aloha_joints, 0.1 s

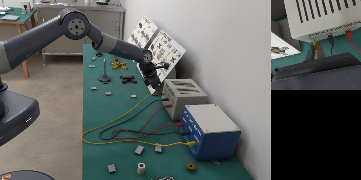R joints -49 72 40 -10 41 20, 567 546 69, 40 28 -88, 57 -82 0, 12. Torso joints 519. Base. Camera 767 -403 604, -29 83 -48, 92 37 9
[-0.857, 1.255, 0.690, -0.179, 0.711, 0.354, 0.11, 0.519, 0.000, 0.000, 0.000]

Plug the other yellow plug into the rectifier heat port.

[-0.853, 1.284, 0.628, -0.171, 0.738, 0.340, 0.00, 0.519, 0.000, 0.000, 0.000]
